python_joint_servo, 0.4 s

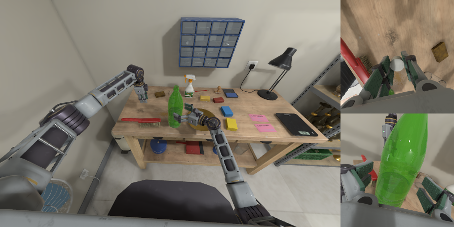R joints 9 7 -10 97 -106 47 -63, 654 -32 155, 59 80 -11, 80 -59 -1, 112. L joints 71 27 -64 59 -118 84 119, 776 232 148, 20 -1 -98, 98 3 20, 30. Torso joints 459. Camera 110 5 668, 71 3 -71, 5 -100 0
right.servo_j([0.153, 0.116, -0.183, 1.702, -1.843, 0.814, -1.094])
right.gripper.move(0.112)
left.servo_j([1.233, 0.466, -1.119, 1.021, -2.066, 1.462, 2.074])
left.gripper.move(0.030)
torso.move(0.459)

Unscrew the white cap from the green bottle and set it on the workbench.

right.servo_j([0.014, 0.217, -0.077, 1.876, -1.750, 0.883, -1.082])
left.servo_j([1.142, 0.437, -1.152, 0.926, -2.098, 1.295, 1.984])
left.gripper.move(0.000)
torso.move(0.460)
